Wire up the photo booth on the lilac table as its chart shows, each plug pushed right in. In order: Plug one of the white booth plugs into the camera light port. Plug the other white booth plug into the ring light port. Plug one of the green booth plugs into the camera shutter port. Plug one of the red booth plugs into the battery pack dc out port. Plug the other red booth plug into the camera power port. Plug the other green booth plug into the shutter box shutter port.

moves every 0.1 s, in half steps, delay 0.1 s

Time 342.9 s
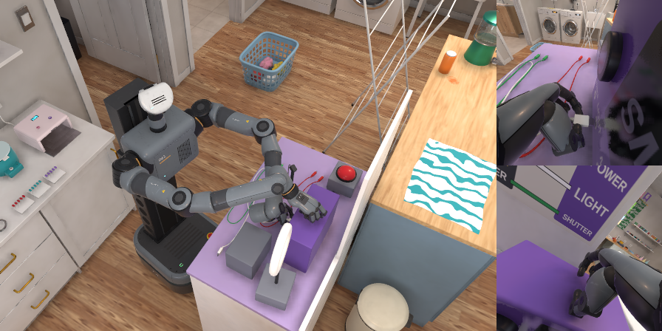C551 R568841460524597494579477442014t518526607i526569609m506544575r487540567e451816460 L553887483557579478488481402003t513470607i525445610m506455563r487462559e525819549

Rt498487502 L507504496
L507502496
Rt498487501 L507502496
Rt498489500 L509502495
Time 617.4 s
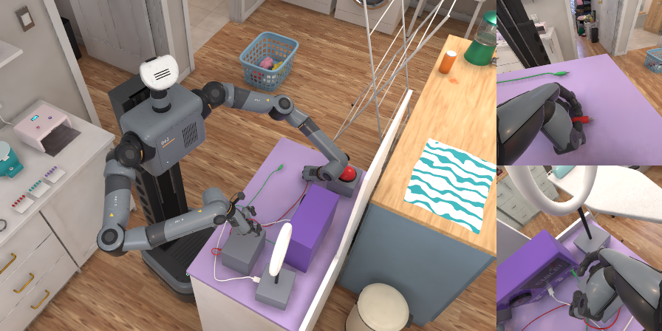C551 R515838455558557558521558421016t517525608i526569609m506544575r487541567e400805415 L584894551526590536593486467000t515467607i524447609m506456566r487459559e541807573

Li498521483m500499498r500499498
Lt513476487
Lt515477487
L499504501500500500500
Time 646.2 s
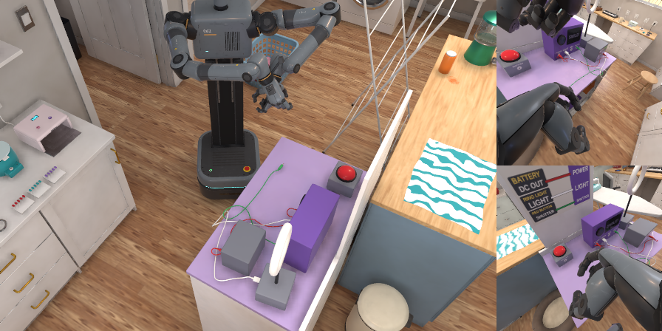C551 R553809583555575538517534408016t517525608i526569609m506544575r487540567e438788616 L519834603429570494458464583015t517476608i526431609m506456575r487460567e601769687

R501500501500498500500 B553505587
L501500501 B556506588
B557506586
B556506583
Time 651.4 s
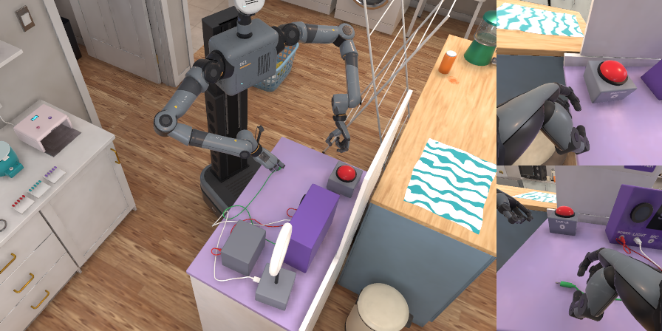C551 R537881558527588538571509430016t517525608i526569609m506544575r487540567e423808550 L607878579445570455418464544015t517476608i526431609m506456575r487460567e621800692

hold
L500500500
hold
R507504502
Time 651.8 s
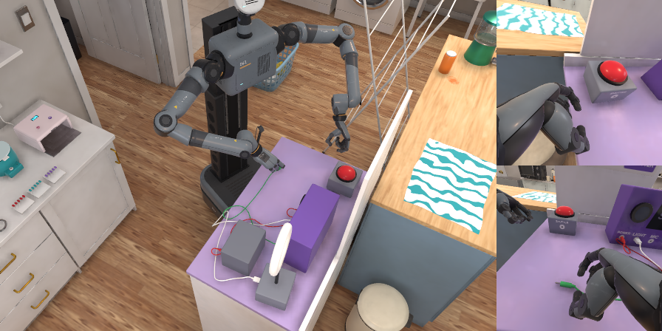C551 R537881558527588538571509430016t517525608i526569609m506544575r487540567e423808550 L607878578445570455418464544015t517476608i526431609m506456575r487460567e621800692

R518514502499502499500
R527522502
R531524504500502500500
R528524504
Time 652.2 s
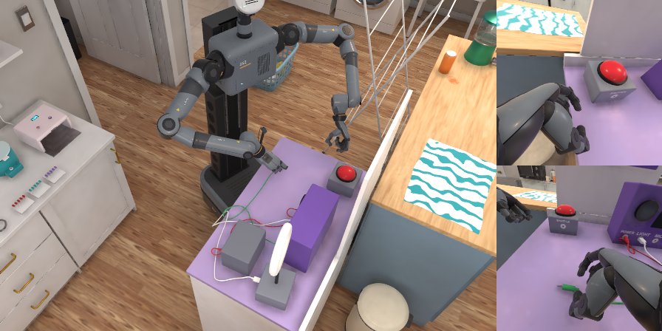C551 R542885558528588538570508429016t517525608i526569609m506544575r487540567e426813550 L607878578445570455418464544015t517476608i526431609m506456575r487460567e621800692

R520526503
R511520503499502499500
R504510502
hold
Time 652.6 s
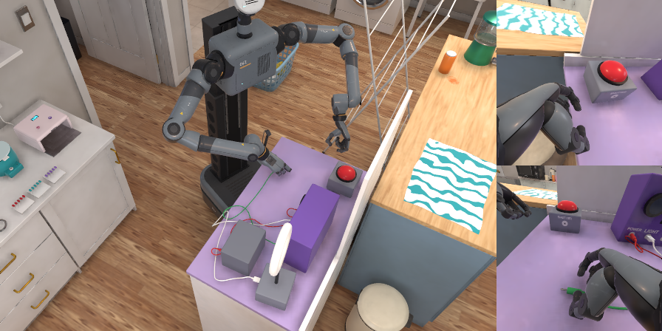C551 R546889559528588538570508429016t517525608i526569609m506544575r487540567e430819550 L607878578445570455418464544015t517476608i526431609m506456575r487460567e621800692

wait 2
R500500500
R501502501501498501500
R500504503501496501500
R500504503499496501500
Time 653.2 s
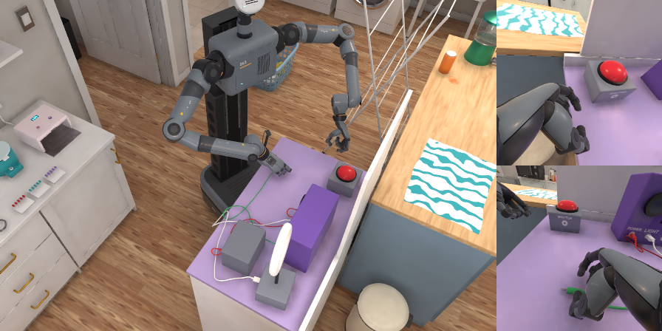C551 R546890559529588537570508429016t517525608i526569609m506544575r487540567e431819550 L607878578445570455418464544015t517476608i526431609m506456575r487460567e621800692

R500506503499496501500
R501508501
R500510500
R500512500
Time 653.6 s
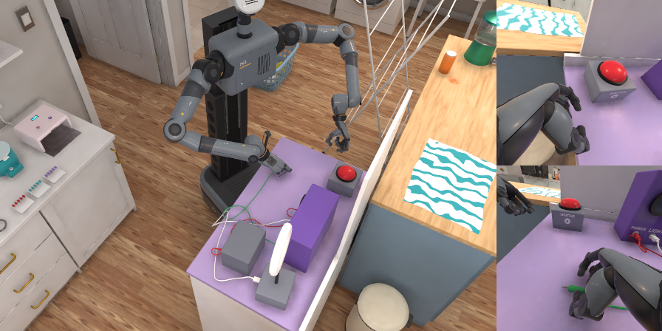C551 R546891560526589538572508431016t517525608i526569609m506544575r487540567e431819550 L607878578445570455418464544015t517476608i526431609m506456575r487460567e621800692

R500512500
R500510500
R500510500
R500510500
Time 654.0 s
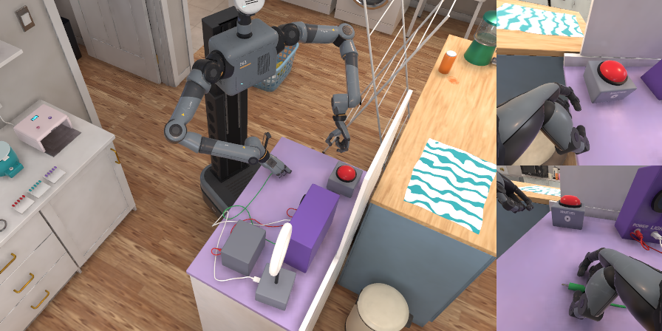C551 R546894559526589538572508431016t517525608i526569609m506544575r487540567e432820550 L607878578445570455418464544015t517476608i526431609m506456575r487460567e621800692

R500500500
hold
hold
R499500499
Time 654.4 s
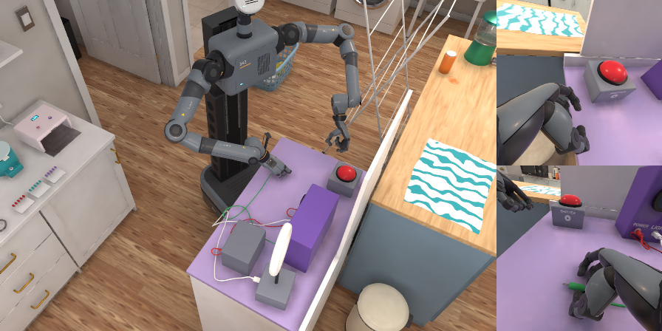C551 R546894560526589538572508431016t518524607i526569609m506544575r487540567e432820550 L607878578445570455418464544015t517476608i526431609m506456575r487460567e621800692

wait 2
Rt500501500i500499500
Rt500505500i500495500
hold
Ri500495500
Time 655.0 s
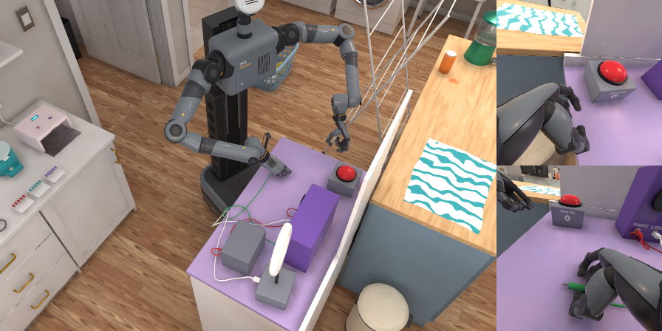C551 R546894559526589538572508431014t518525607i526568609m506544575r487540567e432820550 L607878578445570455418464544015t517476608i526431609m506456575r487460567e621800692

Ri500495500
Ri500495500
Rt499501500i499495500
Rt499502500i499495500
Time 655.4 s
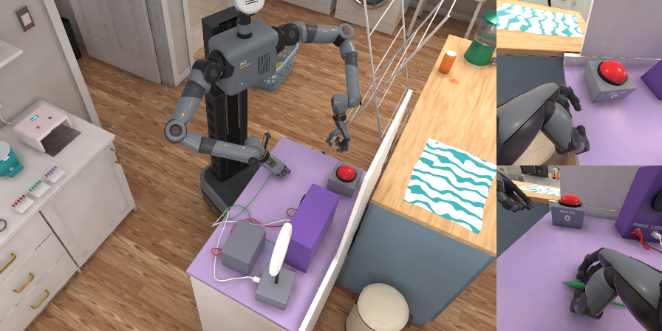C551 R546894559526589538572508431007t518529607i525561609m506544575r487540567e432820550 L607878578445570455418464544015t517476608i526431609m506456575r487460567e621800692

Rt500503500i500495500
Rt500503500i500495500
Rt500504500i500497500
R500502500t501506497i500494496m500500498r500500499
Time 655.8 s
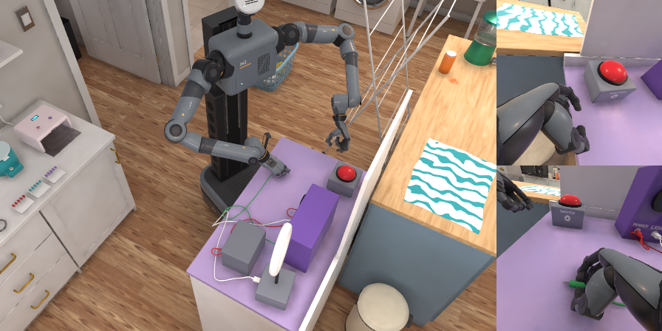C551 R546894559526589538572508431002t518531607i525556609m506544575r487540567e432820550 L607878579445570455418464544015t517476608i526431609m506456575r487460567e621800692

Rt502515493i499487490m500500497r500500497
Rt503522487i498480484
R500502500t503520489i498482486m500500497r500500497
Rt504522488i498481485m500500497r500500497
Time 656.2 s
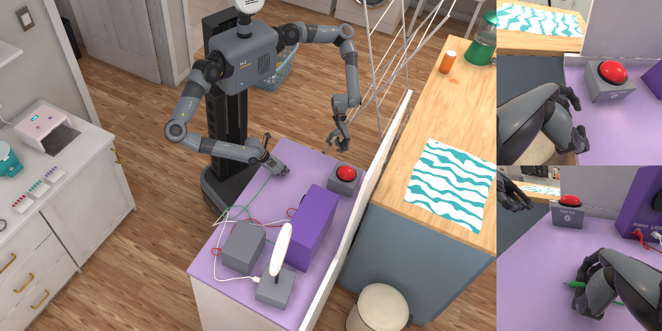C551 R546894560526589538572508431000t517533607i525554608m506544573r487540564e432820550 L607878579445570455418464544015t517476608i526431609m506456575r487460567e621800692

R499504499m500500497r500500497
Rt506520489m500500497r500500497
R499504499m500500497r500500497
hold
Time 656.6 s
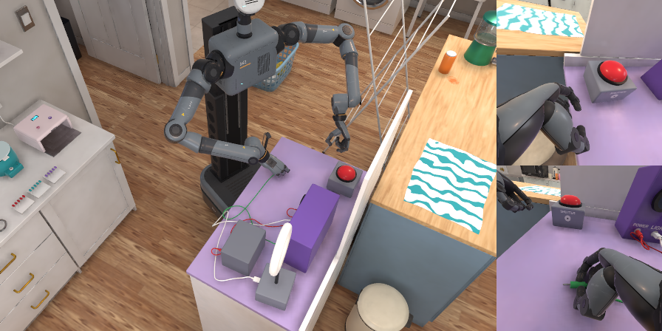C551 R546894560527589538572508431000t515534606i525554608m506544569r487540561e432820550 L607878579445570454418464544015t517476608i526431609m506456575r487460567e621800692

Rm500500497r500501498
hold
hold
Rm500501498r500501499
hold
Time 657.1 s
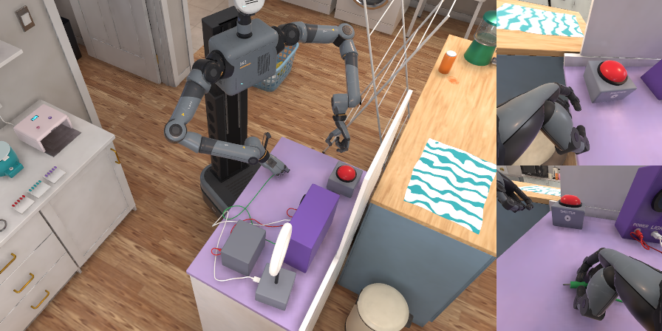C551 R546894560527589538572508431000t515535606i525554608m506544565r487541558e432820550 L607878579445570455418464544015t517476608i526431609m506456575r487460567e621800692

hold
Rt513519489m500500499r500501499
Rt515519489
hold
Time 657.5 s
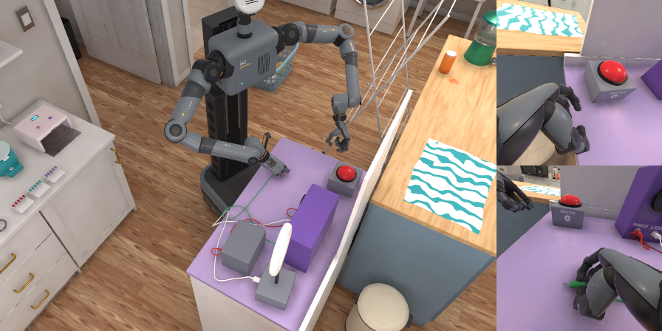C551 R546894559527589538572508431000t517534606i525554608m506545564r487542557e432820550 L607878579445570455418464544015t517476608i526431609m506456575r487460567e621800692

Rt513519489
Rt508519489
Rt502519489
hold
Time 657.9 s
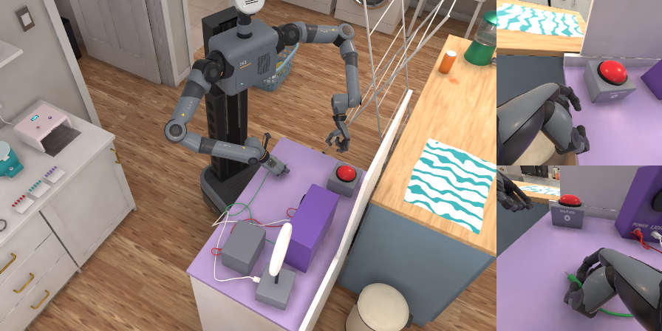C551 R546894559527589538572508431000t530533606i525555609m506545563r486543557e432820550 L607878578445570455418464544015t517476608i526431609m506456575r487460567e621800692

hold
hold
R500480500
R500458500
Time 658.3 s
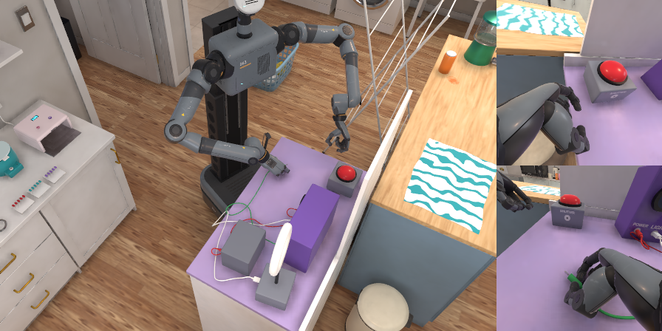C551 R545894559526589538572509431000t530534606i525555609m506545563r486543557e432820550 L607878578445570455418464544015t517476608i526431609m506456575r487460567e621800692

R506442500504506499500
R513440502511512500500
R524452499517518500500
R535470497521524502500
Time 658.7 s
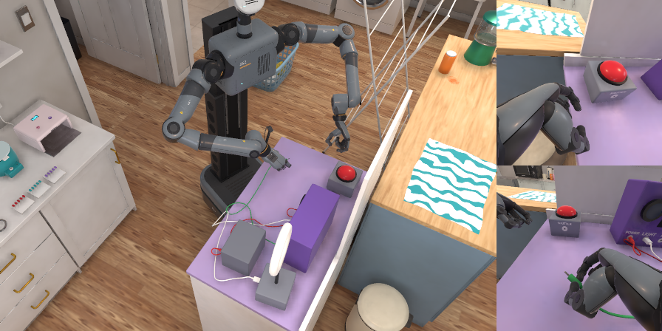C551 R548882559529586541567512427000t530534606i525555609m506545563r486543557e431816549 L607878578445570455418464544015t517476608i526431609m506456575r487460567e621800692

R541484497524528502500
R542492498524528502500
R542498498523528503500
R542498498521528502500
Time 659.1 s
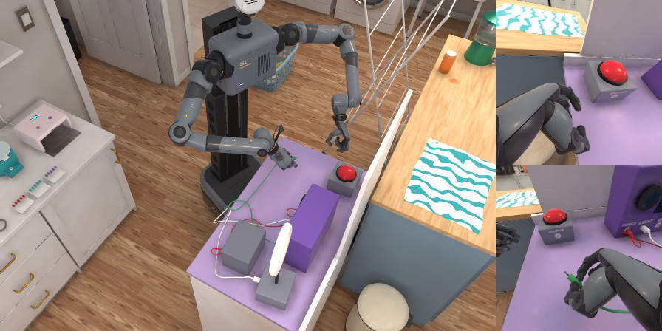C551 R557879559537579549550528418000t530534606i525555609m506545563r486543557e437821548 L607878578445570455418464544015t517476608i526431609m506456575r487460567e621800692

R542500498523528501500
R542504498524530502500
R545506498523530503500
R547506497521528505500
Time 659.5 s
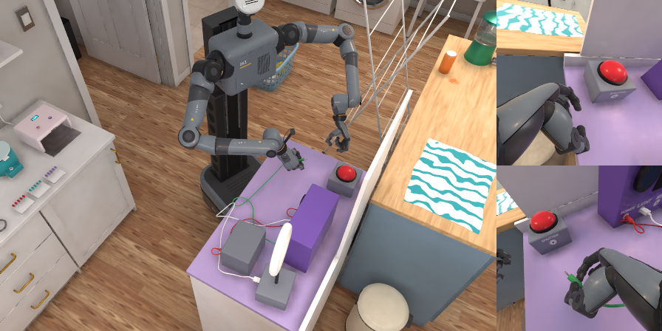C551 R567879559547571553531544415000t530534606i525555609m506545563r486543557e447828549 L607878578445570455418464544015t517476608i526431609m506456575r487460567e621800692

R548506496523528503500
R550506494523528503500
R554508493523528503500
R557512490520528503500
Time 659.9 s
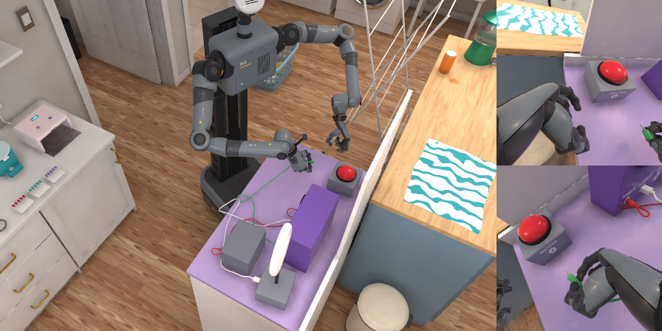C551 R577880558555564554514557419000t530534606i525555609m506545563r486543557e458833550 L607878578445570455418464544015t517476608i526431609m506456575r487460567e621800692

R554514485516522502500
R547514483510514502500e548510513
R526508489506508500500
hold
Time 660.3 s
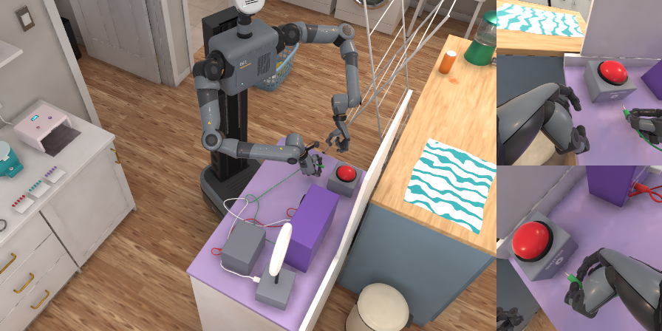C551 R590883555562558553499568426000t529534606i525555609m506545563r486543557e470836553 L607878578445570455418464544015t517476608i526431609m506456575r487460567e621800692

R499498499
hold
hold
hold
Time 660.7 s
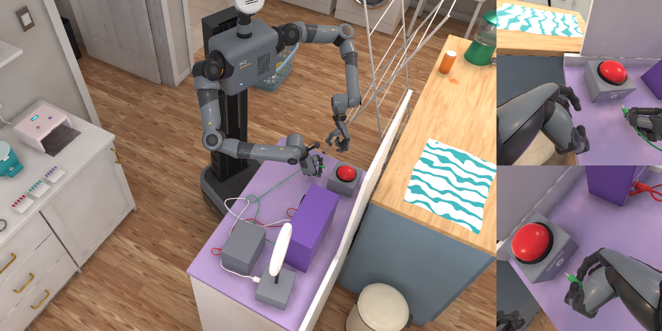C551 R590883555563558552499568426000t529534606i525555609m506545563r486543557e471836554 L607878578445570455418464544015t517476608i526431609m506456575r487460567e621800692

hold
hold
R500500500
R501500499
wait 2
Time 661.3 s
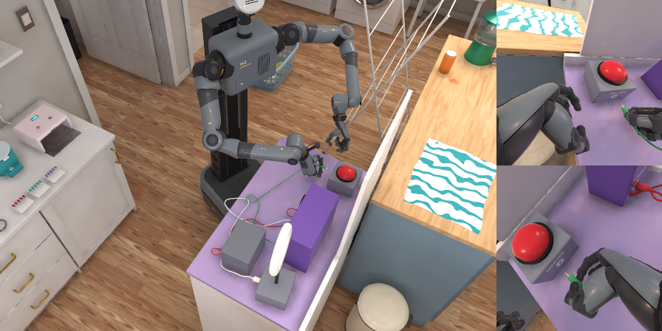C551 R590883554563558552499568426000t529534606i525555609m506545563r486543557e471836553 L607878578445570455418464544015t517476608i526431609m506456575r487460567e621800692

hold
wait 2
R504504496501500504500
R509508492503502509500
R512508492504502510500
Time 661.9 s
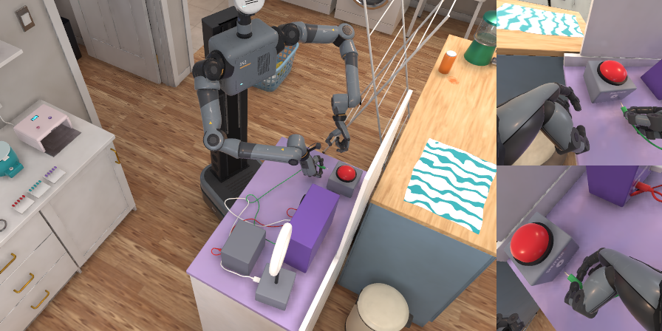C551 R590884554562559552497568427000t529534606i525555609m506545563r486543557e472836553 L607878578445570455418464544015t517476608i526431609m506456575r487460567e621800692

R512510492505500509500
R512510492505500509500
R510508493504502507500
R506504495501502504500
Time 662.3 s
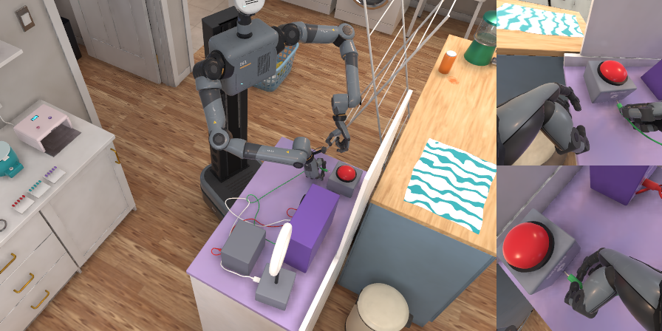C551 R593886552558561554493570429000t529534606i525555609m506545563r486543557e478834553 L607878578445570455418464544015t517476608i526431609m506456575r487460567e621800692

hold
hold
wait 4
R500500500
hold
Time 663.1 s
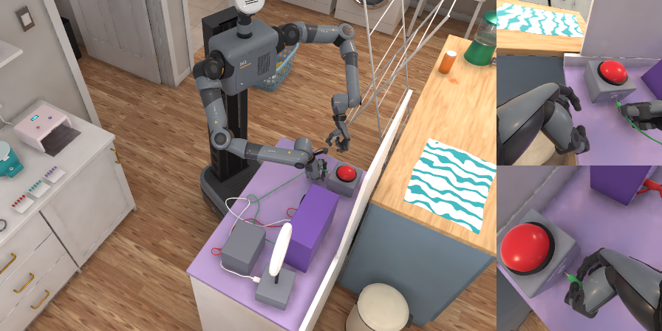C551 R593886551558561554491571430000t529534606i525555609m506545563r486543557e480834553 L607878578445570455418464544015t517476608i526431609m506456575r487460567e621800692

Lt500506506i501491505m500498506r500500502
Lt499523513i503470507m500487524r500497518
Lt499543510i505451502m500450539r498470543
Lt500552495i505454496m500428530r495434543
Lt501540486i503467490m500430510r493419521
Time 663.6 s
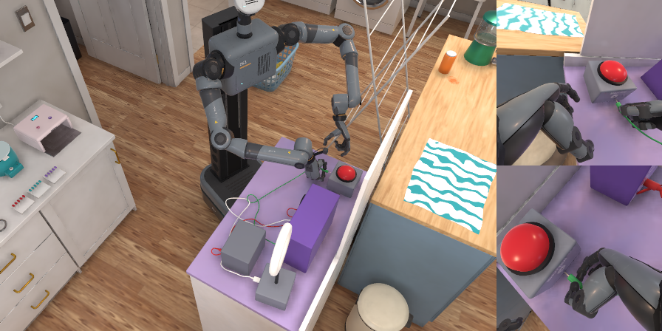C551 R593886551558561554491571430000t529534606i525555609m506545563r486543557e480834553 L607878578445570455418464544077t516506622i529393616m506430610r487448599e621800692

hold
Lm500479492
Lt500503496i500498498r499487493
hold
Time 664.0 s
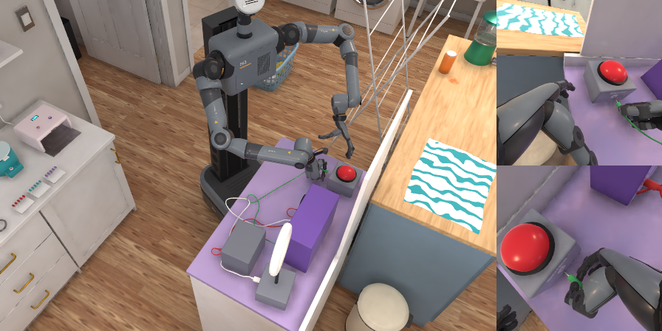C551 R593886551558561554491571430000t529534606i525555609m506545563r486543557e480834553 L607878578445570455418464544096t517536607i532371607m506372609r480376608e621800692

L503500497500502500500t500501499
L514500489501506499500
L530500480501512499500
L548498466503520497500
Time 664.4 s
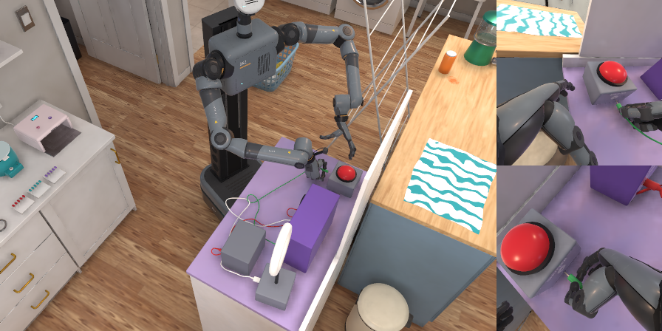C551 R593886552558561554491571430000t529534606i525555609m506545563r486543557e480834553 L609878577444571457419464546096t517537606i532370606m506369608r480370604e621800691

L559496455502524496500
L562498447502526496500
L560498441502526496500
L547498439503526494500
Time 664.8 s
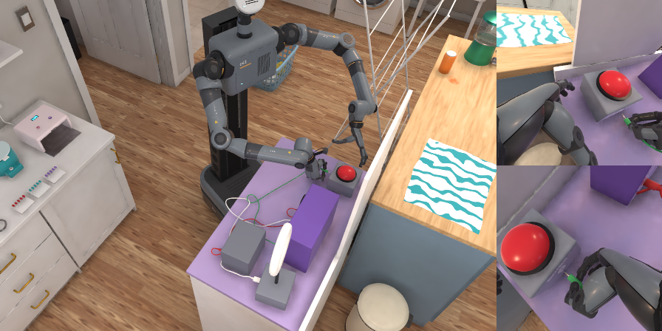C551 R594886551558561554491571430000t529534606i525555609m506545563r486543557e480834553 L621878569440573467426465558096t517537606i532370606m506369608r480370604e621806682

L529498437502524493500
L506502439500518494500
L489502445502512496500
L479502451
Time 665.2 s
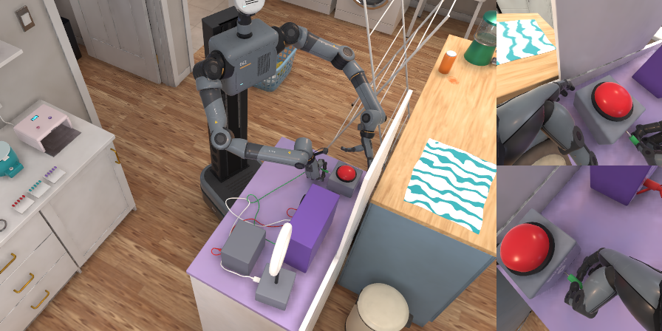C551 R593887551558561554491571430000t529534606i525555609m506545563r486543557e480834553 L627878554437575481438466570096t517537606i532370606m506369608r480370604e619812665

L474500458
L473500465
L475498471
L483500485
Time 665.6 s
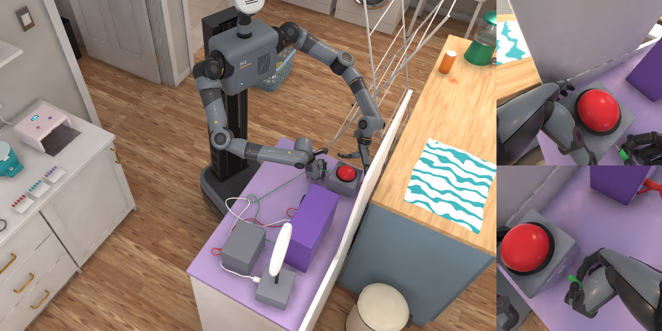C551 R593886551558561554491571430000t529534606i525555609m506545563r486543557e480834553 L621878545437576482438466571096t517537606i532370606m506369608r480370604e617813656

L490500498
L493500504
L494500505
hold
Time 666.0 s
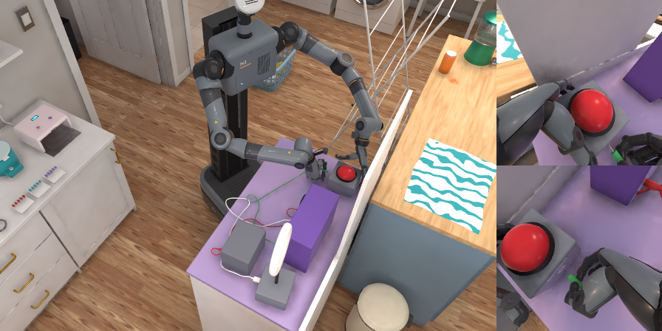C551 R593886551558561554491571430000t529534606i525555609m506545563r486543557e480834553 L619878544437576482438466571096t517537606i532370606m506369608r480370604e617813655

hold
hold
hold
R504500499503498503500 L499500501
R507500496504498504500 L497500503
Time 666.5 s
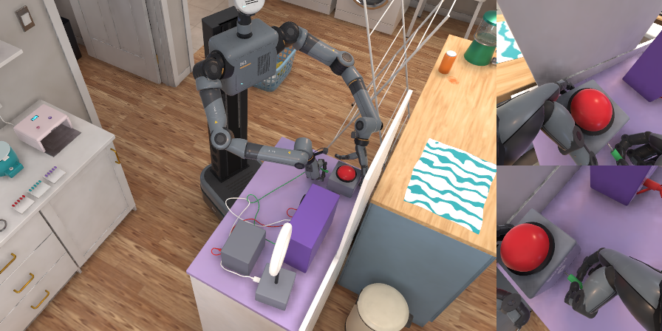C551 R594887551557561554491571430000t529534606i525555609m506545563r486543557e480834553 L619878544437576482438466571096t517537606i532370606m506369608r480370604e617813655

R507498496 L497500503
R506498497 L497500503
R506500497
R506500497
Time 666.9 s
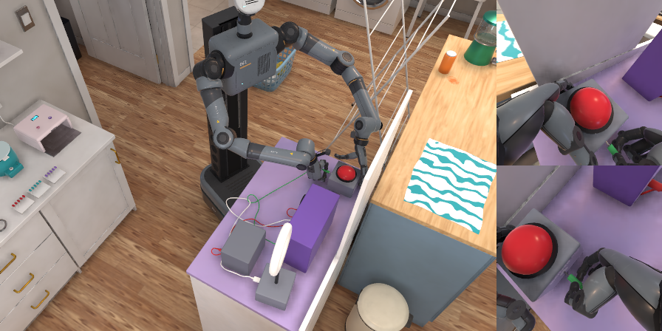C551 R595887551556561556490572431000t529534606i525555609m506545563r486543557e482833553 L618878545437576481438466571096t517537606i532370606m506369608r480370604e618813656

R507500496
R509500495
L500500500
hold
